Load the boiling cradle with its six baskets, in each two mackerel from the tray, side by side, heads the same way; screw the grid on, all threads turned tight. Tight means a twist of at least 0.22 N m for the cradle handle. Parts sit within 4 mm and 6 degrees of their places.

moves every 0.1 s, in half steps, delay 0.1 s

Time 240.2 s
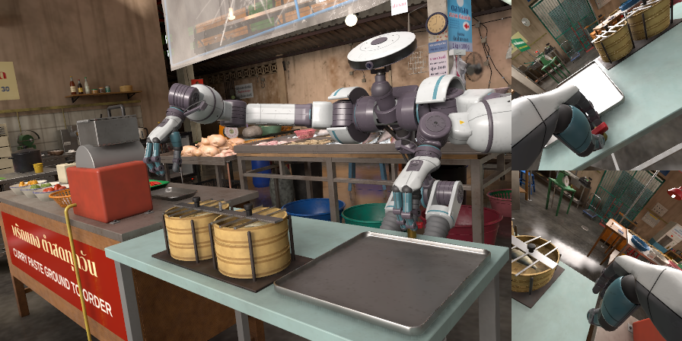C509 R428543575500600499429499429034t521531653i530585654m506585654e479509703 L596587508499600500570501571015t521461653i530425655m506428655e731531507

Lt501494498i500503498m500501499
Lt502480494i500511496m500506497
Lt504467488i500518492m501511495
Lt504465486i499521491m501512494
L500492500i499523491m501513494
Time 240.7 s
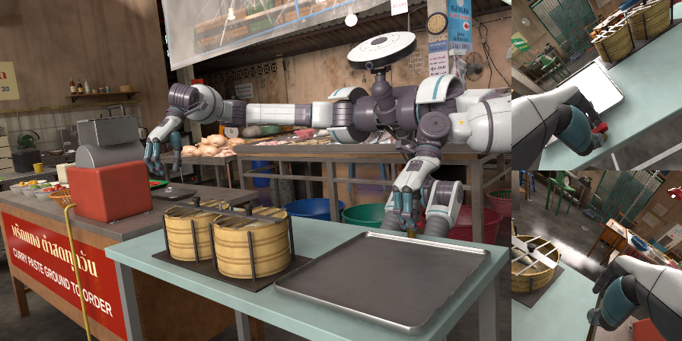C509 R428543575500600499429499429034t521531653i530585654m506585654e479509703 L596587508499600500570501571010t522459653i530428654m506429654e731531507

L500480500
L494460499500496500500i500523490
L484438500500488500500i499522490
L466424499500480500500e436486470
L442420499500476497500
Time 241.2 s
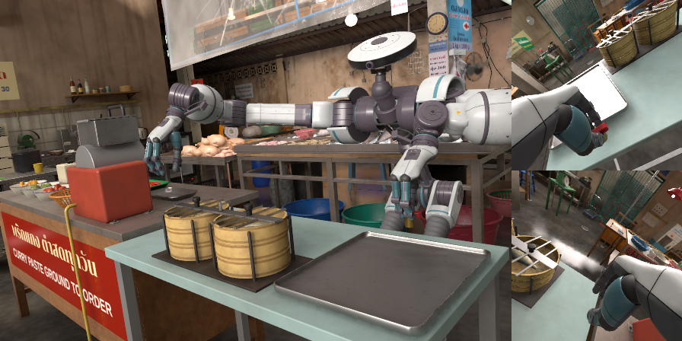C509 R428543575500600499429499429034t521531653i530585654m506585654e479509703 L595580508499600500568501573009t521459653i530429654m506429654e728530506

L419426496500472497500
L404436496499470498500
L398446496500470500500e352488458
L397452497500472500500e348486469
L394458497499472498500e350482478
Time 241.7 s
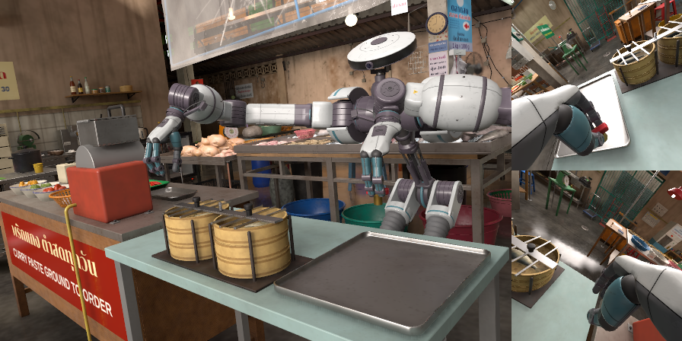C509 R428543575500600499429499429034t521531653i530585654m506585654e479509703 L576563507499600501549500587009t521459653i530429654m506429654e698528494

L391466496499470498500e352482487
L391470496499470498500e360466496
L389472498497472500500e370434506
L388472496498472501500e381406515
L390474495498470501500e382392527
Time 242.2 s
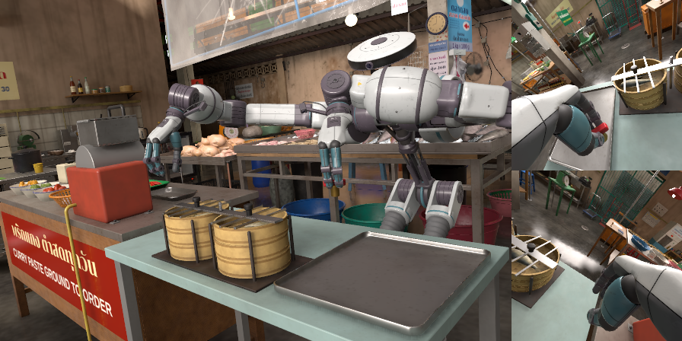C509 R428543575500600499429499429034t521531653i530585654m506585654e479509703 L546553506500600501523499597009t521459653i530429654m506429654e663520492

L391478494498470501500e383406534
L390480495498472501500e382414545
Re502496499 L387484495498472501500e379438551
L387486495498472501500e378448559
R500496500500500500500 L388486493498472501500e377462565
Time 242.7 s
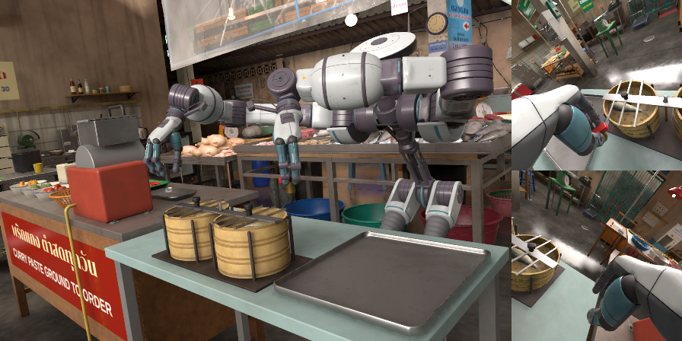C509 R428543575500600500429500429034t521531653i530585654m506585654e479509703 L518549504500600501497499600009t521459653i530429654m506429654e632497501

L390490495498470501500e378486569
L388494493498470501500e372504577
L387498495498472501500t505466485m500514493e372512587
L392498495498474501500
L404500496497476503500
